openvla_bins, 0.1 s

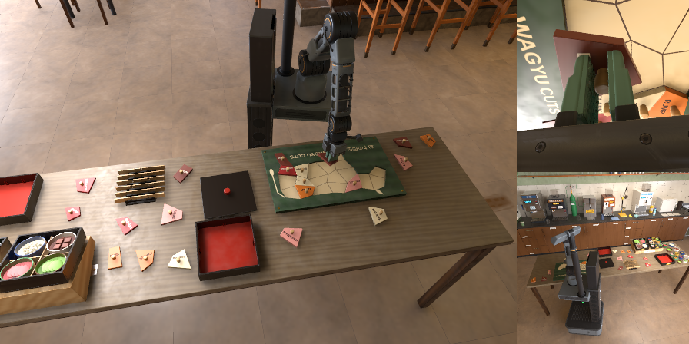R 310 -66 1443, 0 64 77, 34 72 -60, 13. Base. Camera 1148, 0 -64 -77

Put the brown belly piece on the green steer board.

128 133 133 128 128 128 0 128 128 128
